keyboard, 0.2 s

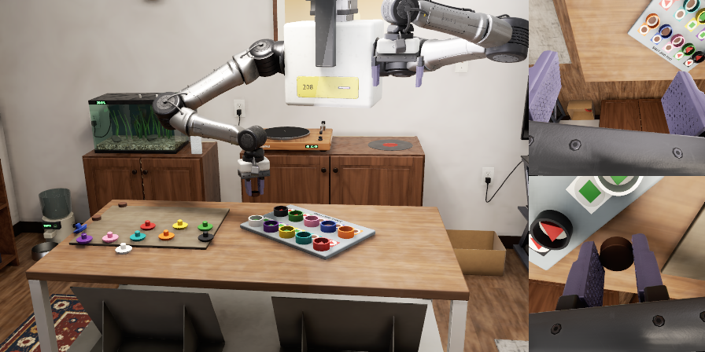R -52 587 1725, 0 100 0, -97 0 -25, 29. L 325 203 1407, 0 100 0, -93 0 37, 94. Base. Camera 705, -1 30 95, 100 3 0

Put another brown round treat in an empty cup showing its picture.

R> d44 s16 x3
